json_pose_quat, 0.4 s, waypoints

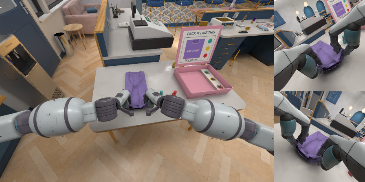R 560 -105 57, 16 14 -98, 97 15 18, 5, tips 22 46 152, 30 71 154, 6 72 154. L 566 20 58, 15 -15 -98, -96 21 -18, 3, tips 22 -47 153, 30 -70 154, 6 -71 154. Base. Head -5 50. Camera 199 -7 623, 64 -6 -77, -9 -100 0
{"right": {"position": [0.560, -0.105, 0.057], "rotation": [0.017, 0.645, 0.757, 0.105], "gripper": 0.005, "thumb": [0.022, 0.046, 0.152], "index": [0.030, 0.071, 0.154], "middle": [0.006, 0.072, 0.154]}, "left": {"position": [0.566, 0.020, 0.058], "rotation": [0.014, -0.619, 0.778, -0.106], "gripper": 0.003, "thumb": [0.022, -0.047, 0.153], "index": [0.030, -0.070, 0.154], "middle": [0.006, -0.071, 0.154]}, "base": [0.000, 0.000, 0.000], "head": [-0.087, 0.874]}

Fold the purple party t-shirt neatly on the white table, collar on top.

{"right": {"position": [0.571, -0.107, 0.075], "rotation": [-0.001, 0.647, 0.757, 0.091], "gripper": 0.004, "thumb": [0.021, 0.047, 0.152], "middle": [0.006, 0.071, 0.153]}, "left": {"position": [0.579, 0.021, 0.076], "rotation": [-0.005, -0.622, 0.778, -0.092], "gripper": 0.000, "thumb": [0.022, -0.050, 0.152], "index": [0.030, -0.068, 0.153], "middle": [0.006, -0.070, 0.154]}, "head": [-0.086, 0.874]}
